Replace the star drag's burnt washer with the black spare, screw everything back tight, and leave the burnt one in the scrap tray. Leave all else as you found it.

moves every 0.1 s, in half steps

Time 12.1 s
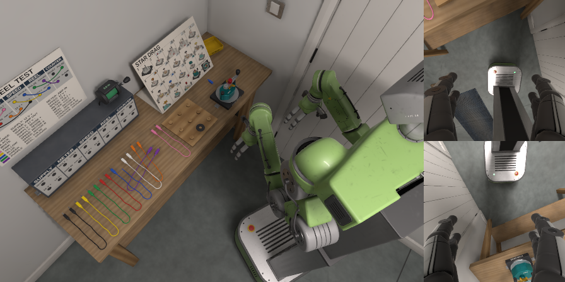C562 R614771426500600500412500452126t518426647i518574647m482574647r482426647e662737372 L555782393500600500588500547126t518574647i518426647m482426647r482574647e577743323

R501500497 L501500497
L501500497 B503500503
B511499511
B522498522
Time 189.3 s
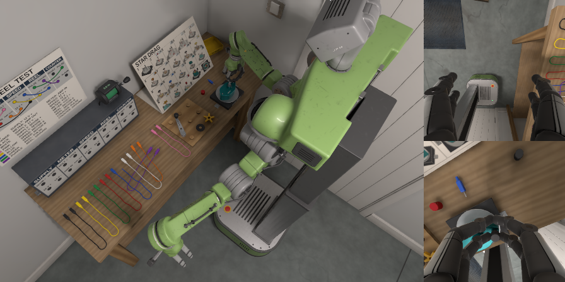C562 R542802505500600500589500546000t518493643i518504642m482515646r482487646e594751448 L479776290500600501422500562126t518574647i518426647m482426647r482574647e534738338

Rt500495502i500505503m500493498r500507498
Rt500494502i500508503m500495498r500505498
Ri500507502
R503498501t500503499i500496498m500486495r500514494
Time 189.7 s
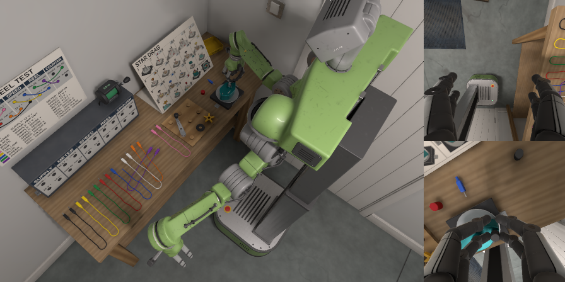C562 R542802505500600500589500546007t518487645i518510645m482516647r482486647e594751448 L479776290500600501422500562126t518574647i518426647m482426647r482574647e534738338

R502486499t500511495i500485493m500478490r500522490
R502470499t500510496i500486494m500479491
R502458499t500505497i500492496r500520491
R503452501t500499501i500501501m500488496r500512496
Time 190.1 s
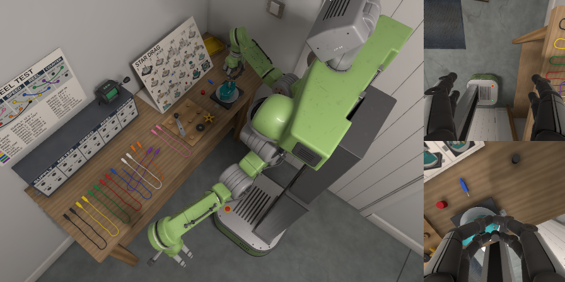C562 R542795505500600501589500546000t518492643i518504642m482515646r482487646e594749449 L479776290500600501422500562126t518574647i518426647m482426647r482574647e534738338

R495460515t500494502i500507503m500495498r500505498
R486476531t500495502i500507503
R477498547t500498500i500503501m500492497r500508497
R470518558t500505498i500494497m500486494r500514494
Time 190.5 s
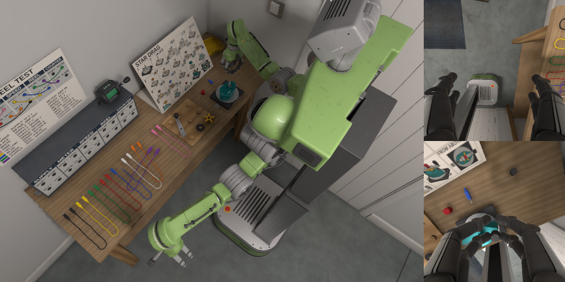C562 R539792512500600500589500545005t518488645i518509645m482516646r482486647e589745454 L479776290500600501422500562126t518574647i518426647m482426647r482574647e534738338

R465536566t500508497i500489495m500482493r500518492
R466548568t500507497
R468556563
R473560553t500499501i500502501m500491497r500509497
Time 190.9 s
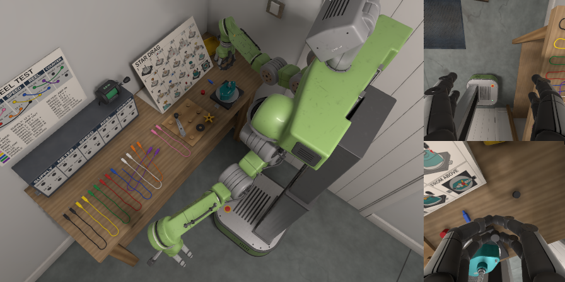C562 R531803526501600499589499546000t518492643i518504642m482515646r482487646e581743466 L479776290500600501422500562126t518574647i518426647m482426647r482574647e534738338

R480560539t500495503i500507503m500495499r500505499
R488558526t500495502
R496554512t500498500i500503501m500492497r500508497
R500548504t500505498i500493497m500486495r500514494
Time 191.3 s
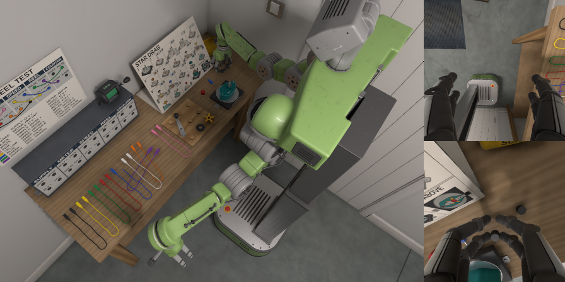C562 R529815531501600500589500546006t518488645i518510645m482516647r482486647e577743471 L479776290500600501422500562126t518574647i518426647m482426647r482574647e534738338

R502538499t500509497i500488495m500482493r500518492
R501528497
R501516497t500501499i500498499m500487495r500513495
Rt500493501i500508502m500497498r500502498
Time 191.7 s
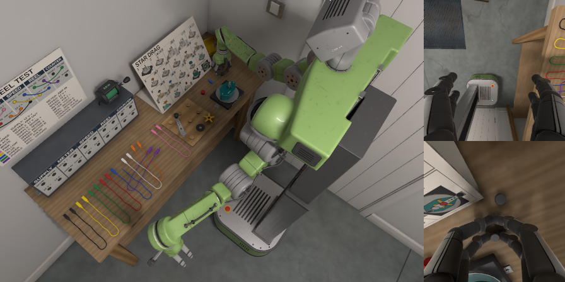C562 R528820531500600500589500546000t518491644i518505643m482515646r482487647e577744472 L479776290500600501422500562126t518574647i518426647m482426647r482574647e534738338

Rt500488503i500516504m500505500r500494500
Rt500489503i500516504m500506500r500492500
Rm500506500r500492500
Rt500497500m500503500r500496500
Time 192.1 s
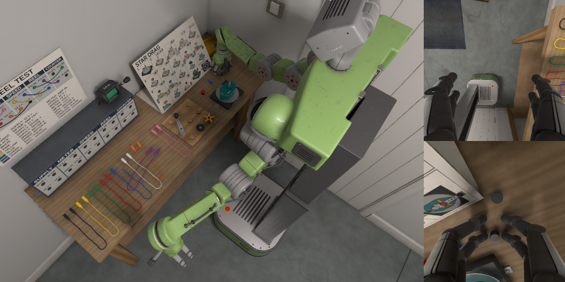C562 R528820531500600500589500546023t518480647i518519647m482520646r482480646e577744472 L479776290500600501422500562126t518574647i518426647m482426647r482574647e534738338

Rr500499500
hold
hold
R502482499
R502464499t500497500i500503499m500503500r500497500
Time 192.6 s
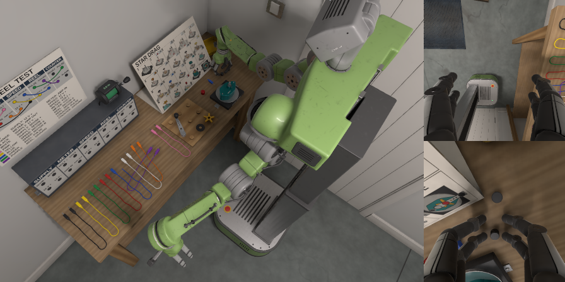C562 R528818531500600501589500546026t518479646i518521647m482521646r482479646e577744471 L479776290500600501422500562126t518574647i518426647m482426647r482574647e534738338

R503446497500506500500t500491500i500509499m500509500r500492500
R504438488498514501500t500486500i500514500m500514500r500486500
R505428475498526501500t500483500i500517500m500517500r500483500
R510424458499540498500t500483500i500519500m500518500r500481500
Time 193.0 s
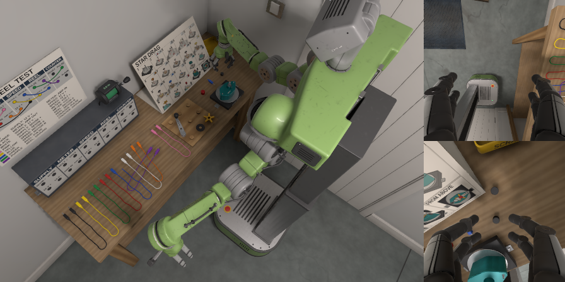C562 R529804527499600501594501533057t518463647i518536647m482536646r482464647e579743469 L479776290500600501422500562126t518574647i518426647m482426647r482574647e534738338

R512424436499556498500t500485500i500517500m500516500r500483500
R515430420497568499500t500490500m500511500
R517442408497572499500
R518458406497572499500
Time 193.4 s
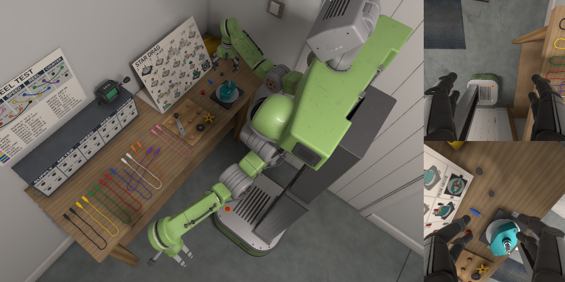C562 R532790510499600501599501486083t518450647i518550647m482549647r482450647e584746458 L479776290500600501422500562126t518574647i518426647m482426647r482574647e534738338

R519478408497564499500
R517496415497556499500
R514516429497546499500
R511532443497538499500
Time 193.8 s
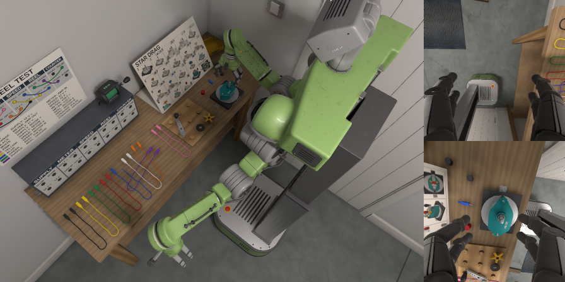C562 R535790495499600502588501453083t518450647i518550647m482549647r482450647e591750447 L479776290500600501422500562126t518574647i518426647m482426647r482574647e534738338

R510542462497528499500
R505544479497520499500
R504540492498512501500
R503530497
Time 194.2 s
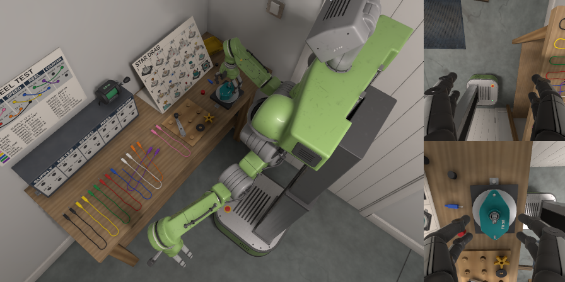C562 R536799490500600500579500439083t518450647i518550647m482550647r482450647e594755443 L479776290500600501422500562126t518574647i518426647m482426647r482574647e534738338

R502516499
hold
hold
hold
R504498500500502500500
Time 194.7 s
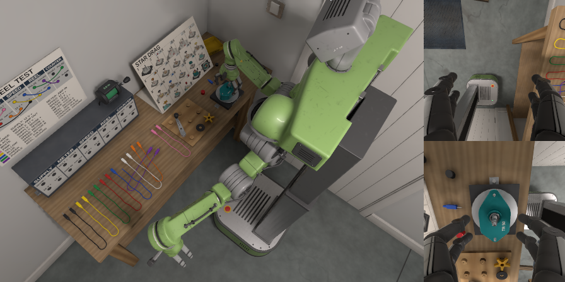C562 R536801490500600500579500439083t518450647i518550647m482550647r482450647e594756443 L479776290500600501422500562126t518574647i518426647m482426647r482574647e534738338

Rt500496501i500504501m500504501r500496501
R502500499500500500500t500488502i500511502m500512502r500489502
R502500499t500481501i500519501m500519501r500481501
Rt500482499i500519499m500519499r500481499
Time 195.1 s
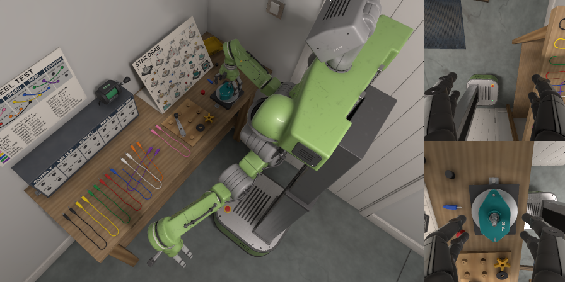C562 R536801490500600500579500439099t519442648i518557648m482557648r482443648e594756443 L479776290500600501422500562126t518574647i518426647m482426647r482574647e534738338

Ri500513498m500513498r500487498
Rt500493499
Rt500497499
Rt500499500m500501500
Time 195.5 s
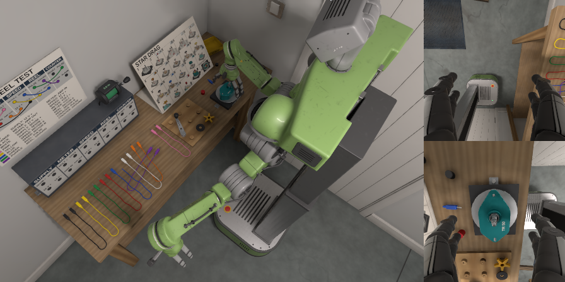C562 R536801490500600500579500439126t519426647i518573647m482573647r482427647e594756443 L479776290500600501422500562126t518574647i518426647m482426647r482574647e534738338

Rt500505500i500497500m500497500r500503500
R502502499t500510500i500491500m500491500r500509500
R504504499t500512500i500488500m500488500r500512500
R504506500t500510500i500489500m500489500r500511500
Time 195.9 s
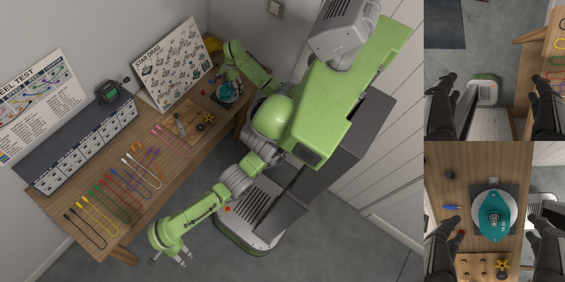C562 R536801490500600500579500439118t519433647i518567647m482568647r482433647e595756443 L479776290500600501422500562126t518574647i518426647m482426647r482574647e534738338

R503506501t500507500i500489500m500489500r500511500
R503506501t500505500i500489500m500489500r500511500
R502506499t500505500i500495500m500496500r500504500
R502506499t500506500i500496500m500496500r500504500
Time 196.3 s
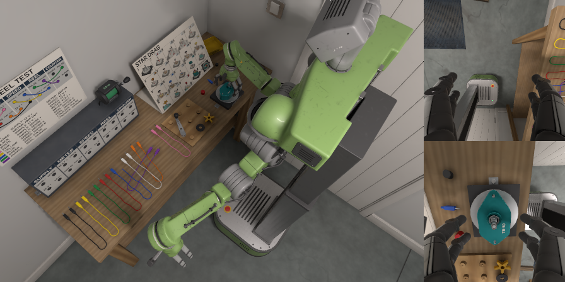C562 R536803490500600500579500439093t519443647i518553647m482553647r482447647e595757443 L479776290500600501422500562126t518574647i518426647m482426647r482574647e534738338

R502508499t500503500i500499500m500499500r500501500
R502516499t500499500i500492500m500492500r500508500
R503524501t500499500i500498500m500498500r500502500
R503524501t500504500i500499500m500498500r500501500
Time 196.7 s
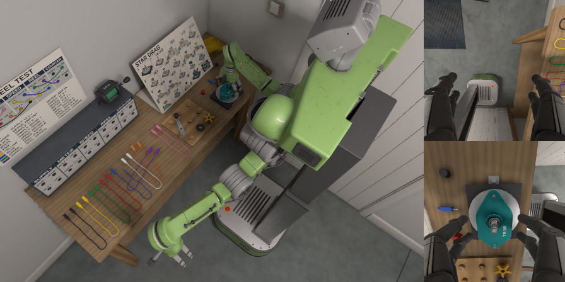C562 R536806490500600500579500439087t518446647i518549647m482550647r482450647e595758442 L479776290500600501422500562126t518574647i518426647m482426647r482574647e534738338

R504520500t500506500i500494500m500494500r500506500
R504512499t500502500i500501500m500501500r500499500
Rt500502500i500497500m500497500r500503500
Rt500500499i500504500m500503500r500497500
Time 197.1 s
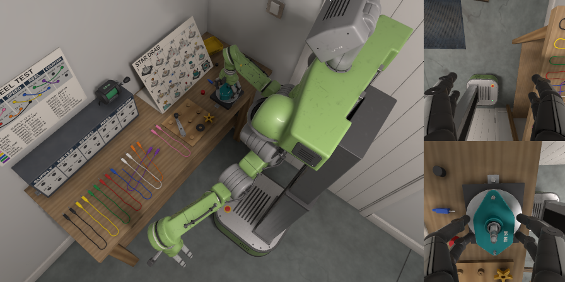C562 R536809490500600500579500439081t518450647i518547647m482547647r482452647e595759442 L479776290500600501422500562126t518574647i518426647m482426647r482574647e534738338

hold
Rt500502500i500498500m500498500r500502500
Rt500508498i500490494m500491494r500509494
Rt500512492i500489492m500489491r500511491
Rt500511490i500492492m500492492r500508492
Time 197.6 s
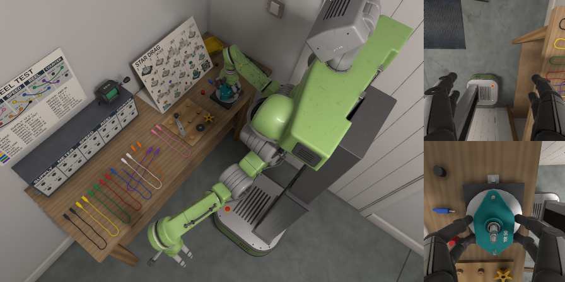C562 R536809490500600500579500439066t518458644i518540642m482540642r482460642e595759442 L479776290500600501422500562126t518574647i518426647m482426647r482574647e534738338

Rt500505493i500499497m500496493
Rt500503501i500494501m500495501r500505501
Rt500509503i500485500m500486501r500514501
Rt500515501i500476497m500478499r500522498
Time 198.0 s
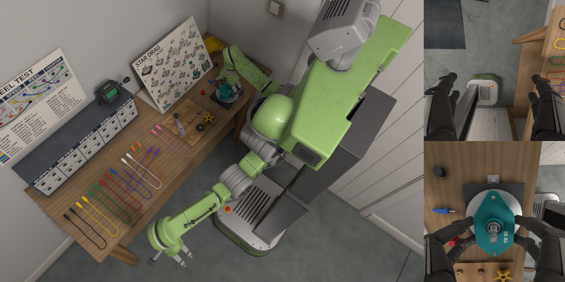C562 R536809490500600500579500439062t519461641i518539641m482539640r482461640e596759442 L479776290500600501422500562126t518574647i518426647m482426647r482574647e534738338

R503496501t500516498i500476495m500477496r500523495
R503484501t500516497r500523494
R502470499
R502452499
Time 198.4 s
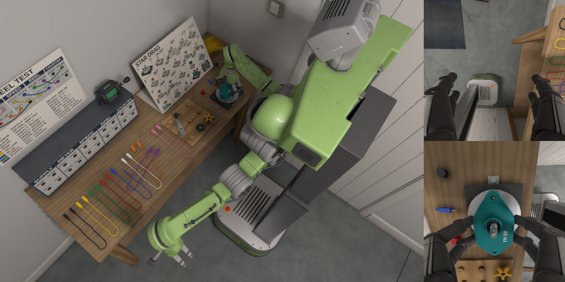C562 R536806490500600500579500439060t519461642i518538641m482537641r482462641e595758442 L479776290500600501422500562126t518574647i518426647m482426647r482574647e534738338

R502440499
R502432499
R502430499
R502434499
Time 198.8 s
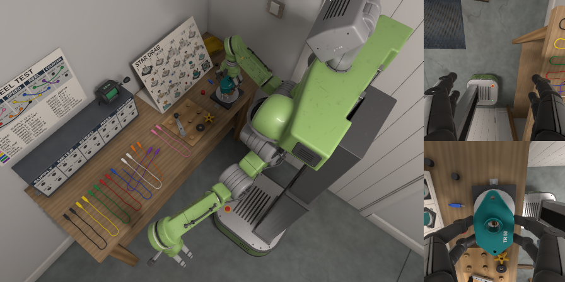C562 R536795490499600501579501439060t519461642i518538641m482537641r482462641e594753443 L479776290500600501422500562126t518574647i518426647m482426647r482574647e534738338

R503444501
R512456508
R522464520500496500500
R537478531500494500500
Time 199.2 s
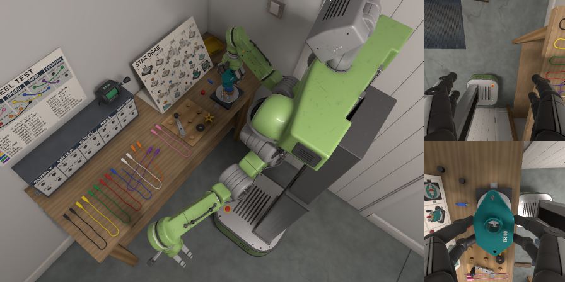C562 R538783491499600501580501439060t519461642i518538641m482537641r482462641e593747444 L479776290500600501422500562126t518574647i518426647m482426647r482574647e534738338

R548492542500492500500
R559510551499490498500
R564522557499488498500
R569536560500486500500
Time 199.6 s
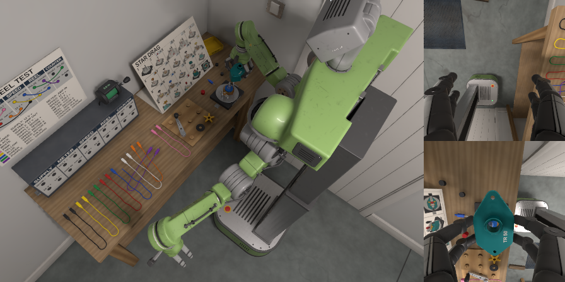C562 R549785502500600500584500445060t519461642i518538641m482537641r482462641e597747446 L479776290500600501422500562126t518574647i518426647m482426647r482574647e534738338

R569546560500484500500
R565554555502486499500
R557558549502486499500
R547558540503488501500
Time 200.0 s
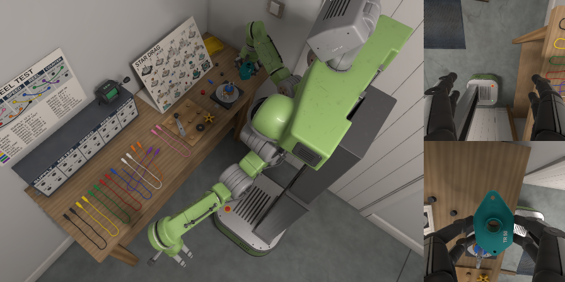C562 R562796513500600499589500455060t519461642i518538641m482537641r482462641e600751449 L479776290500600501422500562126t518574647i518426647m482426647r482574647e534738338

R537558531503490501500
R525558521502494499500
R515554512502496499500
R508548504
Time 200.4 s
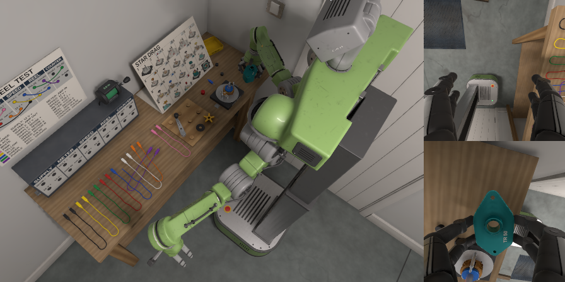C562 R568808519500600499591500460060t519461642i518538641m482537641r482462641e601755450 L479776290500600501422500562126t518574647i518426647m482426647r482574647e534738338

R504540500503498501500
R502530499
R502522499t500512497i500483496m500484497r500518496
R501512497t500504499i500494499m500494499r500506499
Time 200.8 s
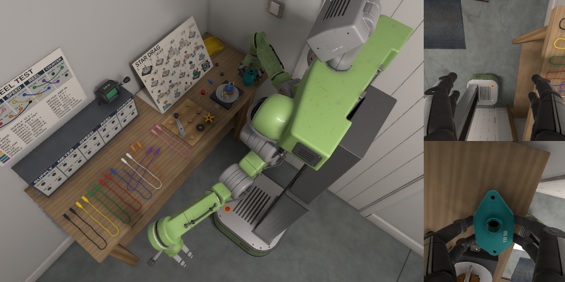C562 R568816519500600500592500460060t519461642i518538641m482537641r482462641e601757450 L479776290500600501422500562126t518574647i518426647m482426647r482574647e534738338

Rt500499501i500500501m500500501r500500501e500474500
Rt500498502i500501502m500501502r500499502
R502502499t500498504i500501504m500501504r500498504
Rt500498504i500502504m500502504r500498504
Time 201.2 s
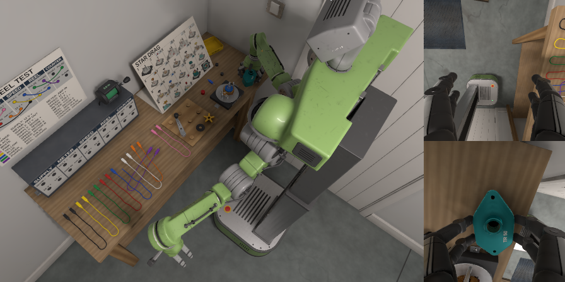C562 R568816519499600500592501460066t519458644i518540643m482540643r482459643e601757449 L479776290500600501422500562126t518574647i518426647m482426647r482574647e534738338

Rt500495504i500505504m500505504r500495504
Rt500493501i500508502m500509502r500492502
Rt500494500i500507501
hold
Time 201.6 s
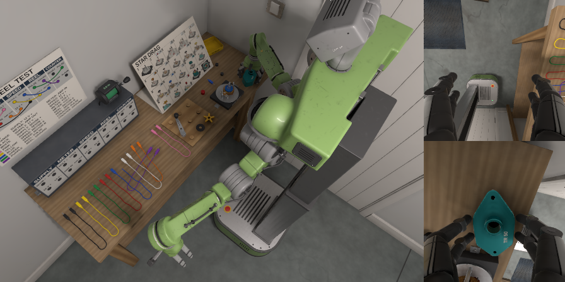C562 R568816519500600500592501460079t519452647i518547647m482547646r482452647e601757449 L479776290500600501422500562126t518574647i518426647m482426647r482574647e534738338

hold
hold
Ri500501500m500501501r500499500
hold
Rm500501500
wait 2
R502480499
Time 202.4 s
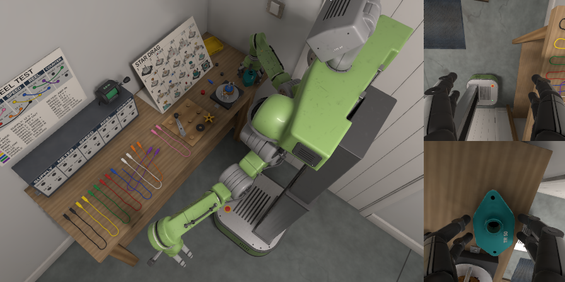C562 R568816519500600500592500460083t519451647i518549647m482550647r482450647e601757449 L479776290500600501422500562126t518574647i518426647m482426647r482574647e534738338

R501460497t500503500i500498500m500497500r500502500
R496444495500502500500t500508496i500493497m500492497r500508497
R489434487t500512491i500489492m500488491r500511492
R469432469499508498500t500509491i500488488m500487487r500512488
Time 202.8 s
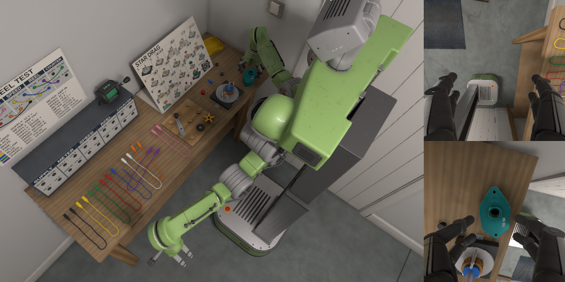C562 R566804517500600501591501459063t519461641i518540642m482540641r482460642e601754449 L479776290500600500422500562126t518574647i518426647m482426647r482574647e534738338

R445436450500512500500t500508490i500488486m500488487r500512486
R429444435498518501500t500510491i500489491m500489492r500511491
R419450425498520501500i500489495m500489496r500511495
R418460422497520499500i500491499m500491499r500509499
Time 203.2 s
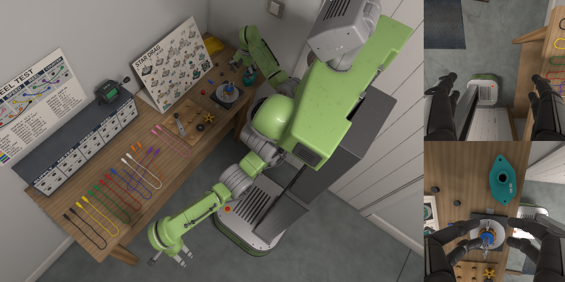C562 R551792503500600501585501448039t519471631i518527631m482526631r482473631e598751446 L479776290500600500422500562126t518574647i518426647m482426647r482574647e534738338

R418472424498520501500t500503499r500505499
R426492432498516501500t500503500r500503500e478494491
R441514443498512501500t500506500m500499500e484502491
R466542466t500501499i500496498m500496498r500505498
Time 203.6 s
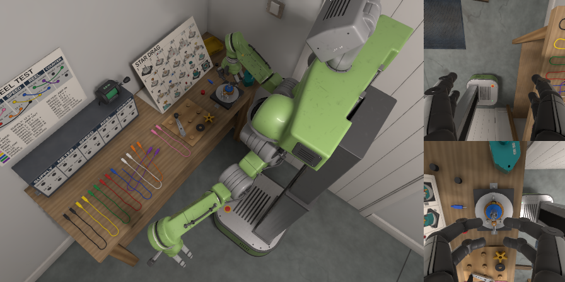C562 R536792490501600501579500439030t519476631i518522631m482522631r482478631e594750444 L479776290500600501422500562126t518574647i518426647m482426647r482574647e534738338

R489562487t500501500i500500499m500501500r500501500
R500562500t500501499i500497499m500497499r500503499
R503552501499500503500t500503500i500502501m500502501r500498501
R504540500t500502500
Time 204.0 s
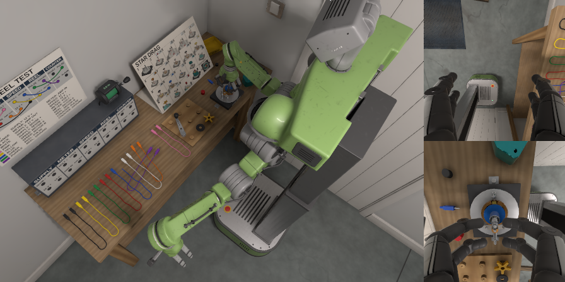C562 R535803490500600500579500439027t519477630i518520630m482520630r482480630e595755443 L479776290500600501422500562126t518574647i518426647m482426647r482574647e534738338

R504530499
R502516499
hold
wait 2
Rt500505500i500495500m500495500r500505500
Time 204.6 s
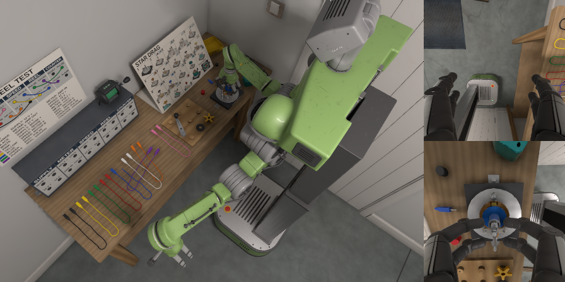C562 R536808489500600500579500439028t519478630i518522631m482522631r482478630e595757442 L479776290500600501422500562126t518574647i518426647m482426647r482574647e534738338

hold
Ri500495500m500495500r500505500
Rt500503500i500495500m500495500r500505500
Ri500495500m500495500r500505500
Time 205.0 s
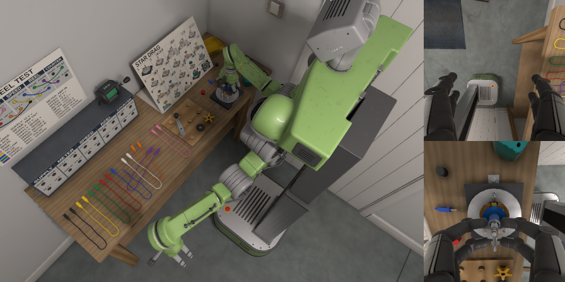C562 R536808489500600500579500439018t519483630i518517631m482517631r482483630e595757442 L479776290500600501422500562126t518574647i518426647m482426647r482574647e534738338

Rt500502500
Rt500499500i500498499m500499499r500501499
Rt500502498i500495496m500496497r500504497
Rt500504497i500491495m500493496r500507496
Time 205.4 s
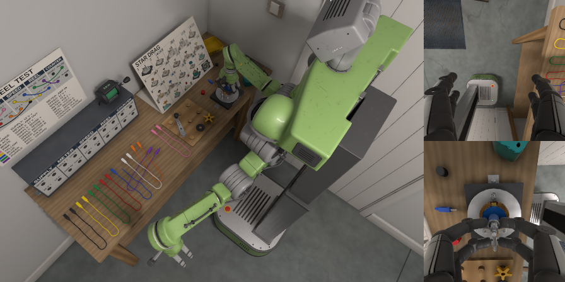C562 R536808489500600500579500439015t519483631i518515631m482513630r482487630e595757442 L479776290500600501422500562126t518574647i518426647m482426647r482574647e534738338

Rt500506497i500490495m500492496r500508496
R503490501t500507497i500489495m500492497r500507497
R502476499r500505498
R502460499r500504499
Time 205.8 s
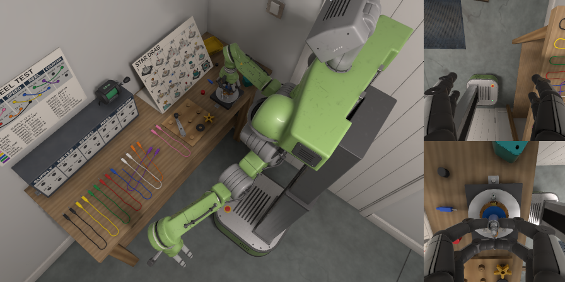C562 R536806489500600500579500439013t519485630i518513630m482506627r482493627e595756442 L479776290500600501422500562126t518574647i518426647m482426647r482574647e534738338

R502448499t500506498i500490496m500498500r500503500
R502442499t500504498i500492497m500499500r500501500
R502442499t500503499i500494498m500501501r500499501
R496452495500504500500t499502499i500495498m500502501r500498501
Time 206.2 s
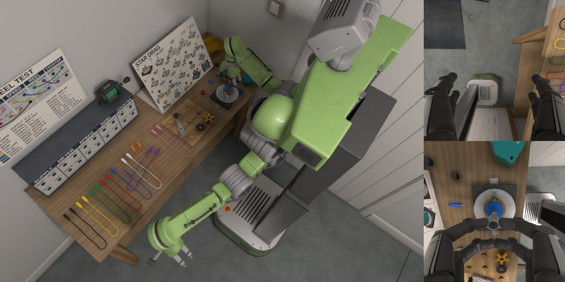C562 R536796489499600501579501439013t519485630i518514631m482507628r482493628e594752443 L479776290500600501422500562126t518574647i518426647m482426647r482574647e534738338

R484464487499510498500i500496498m500503501r500497501
R466478476499518498500t500502499m500503501r500497501
R451492467500528500500t500502499i500497499r500497501e471492502
R440506458500538500500m500502501r500498501e470496498
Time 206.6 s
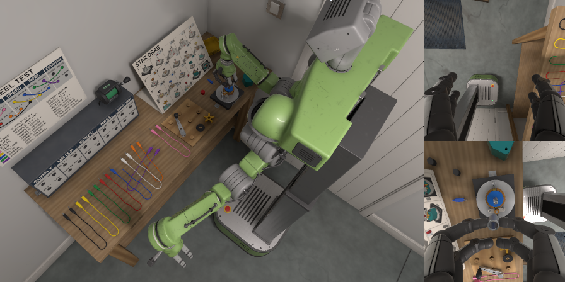C562 R529789485500600501570500429014t518484631i518514631m482510629r482490629e590750444 L479776290500600501422500562126t518574647i518426647m482426647r482574647e534738338

R431514453498548501500t500501499i500498499
R425522447499558503500i500497499
R422528446501566502500t500502499i500496498m500499500
R425534447501566502500t500504499i500495497m500498499r500502499
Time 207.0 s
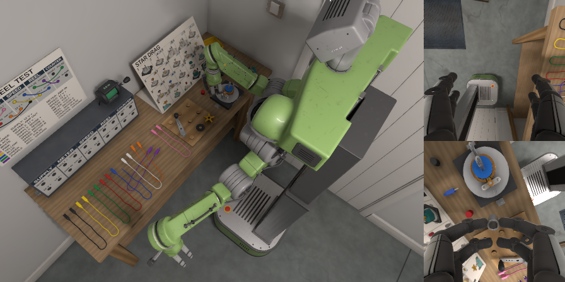C562 R513794474501600500537500407014t518484630i518514631m482511630r482489630e580751443 L479776290500600501422500562126t518574647i518426647m482426647r482574647e534738338

R431538453499560503500i500494497m500497499r500503499
R440538458499550503500t500504498
R451538465499542503500t500503498
R462540473500532504500t500503499i500495498m500501500r500499500
